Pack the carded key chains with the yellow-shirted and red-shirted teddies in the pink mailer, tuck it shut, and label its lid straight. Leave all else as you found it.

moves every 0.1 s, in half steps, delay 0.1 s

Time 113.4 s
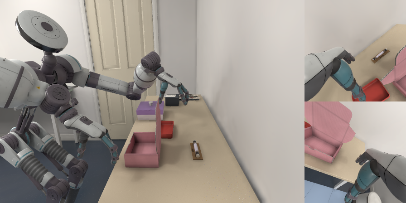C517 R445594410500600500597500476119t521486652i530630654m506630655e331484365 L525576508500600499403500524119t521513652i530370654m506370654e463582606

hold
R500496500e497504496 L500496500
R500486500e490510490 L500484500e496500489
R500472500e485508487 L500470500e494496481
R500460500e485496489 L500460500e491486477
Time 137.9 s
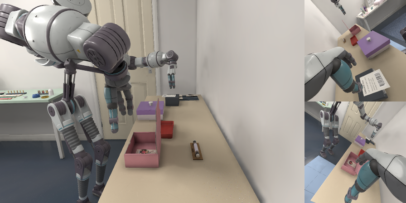C517 R473554397500600500509500600119t521486652i530630654m506630655e386478430 L538582649504600498508501600070t521487653i530397654m506397654e447541731

L551508622503498504500
L547530611503500505500
L540558594
L527588560505500503500
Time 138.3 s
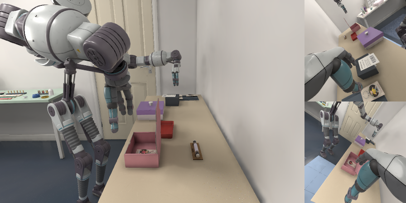C517 R473553397500600500509500600119t521486652i530630654m506630655e386478430 L548584673502600498508502600070t521487653i530397654m506397654e448539731

L511604524e507524484
L500580502502500502500
L497538496
hold
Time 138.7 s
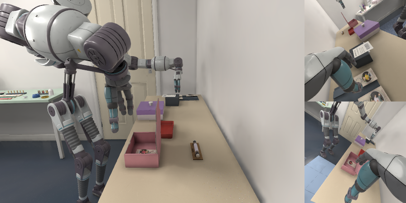C517 R473553397500600500509500600119t521486652i530630654m506630655e386478430 L552602681500600499508501600070t521487653i530397654m506397654e450542728

hold
hold
hold
L506524499500490500500
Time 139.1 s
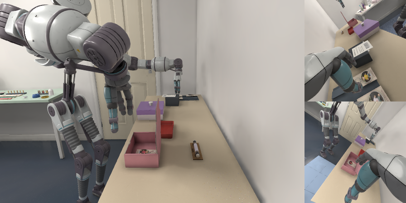C517 R473553397500600500509500600119t521486652i530630654m506630655e386478430 L552603681500600500508500600070t521487653i530397654m506397654e450543728

L510548500498482500500
L510560500496482501500
L508554498498488498500
L504550497500494498500
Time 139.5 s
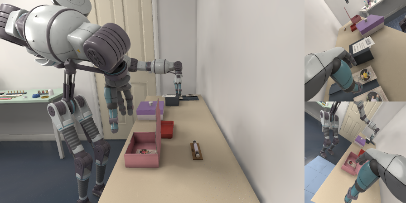C517 R473554397500600500509500600119t521486652i530630654m506630655e386478430 L553609681500600499500501600070t521487653i530397654m506397654e449547726

L500546500
L500536500
L500526500
L500514500
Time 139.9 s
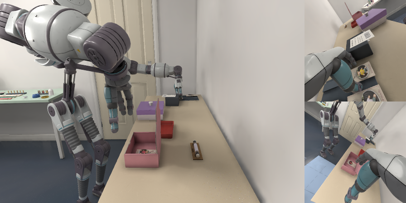C517 R473553397500600500509500600119t521486652i530630654m506630655e386478430 L554620681500600498496502600070t521487653i530397654m506397654e449552724

hold
hold
hold
L500508502
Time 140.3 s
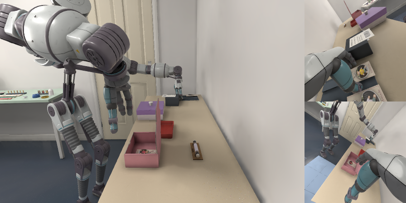C517 R473554397500600500509500600119t521486652i530630654m506630655e386478430 L554620681500600500496500600070t522487653i530397654m506397654e449551724

L498506502t499498500i500502500m500502500
Lt499495500i500506500m500505500
L500506500t499492500i500509500m500508500
Lt500490500i500505500m500505500
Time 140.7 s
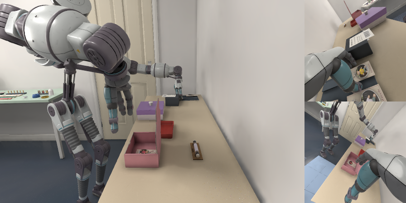C517 R473554397500600500509500600119t521486652i530630654m506630655e386478430 L554620681500600499496501600067t522486653i530399654m506399654e449551724

Lt500495500i500505500m500505500
Lt500495500i500503500m500504500
Li500503500
Lt500497500i500501500m500501500
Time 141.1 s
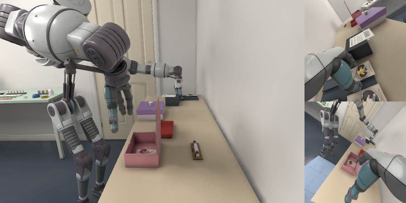C517 R473553397500600500509500600119t521486652i530630654m506630655e386478430 L554620681500600499496501600058t522483653i530406654m506405654e449551724

Lt500494500i500502500
hold
Lt500492500i500503500m500502500
Lm500503499
Lt500492499
Li500503499
hold
